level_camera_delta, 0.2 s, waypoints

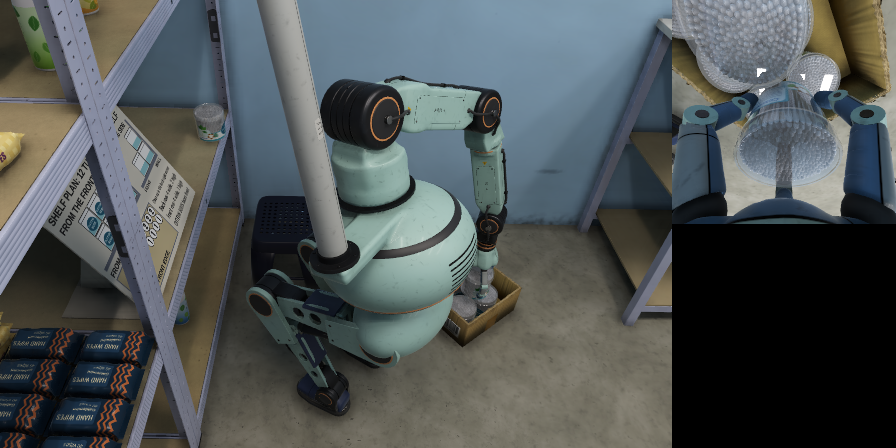R 445 1228 1138, 1 100 1, 90 0 -43, 78, tips 0 -41 147, 40 23 146, -47 27 147. Base. Camera 1393, 1 66 75, 100 -2 0

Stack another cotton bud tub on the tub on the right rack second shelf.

R499451499500500500485t500513497i482490496m517489498
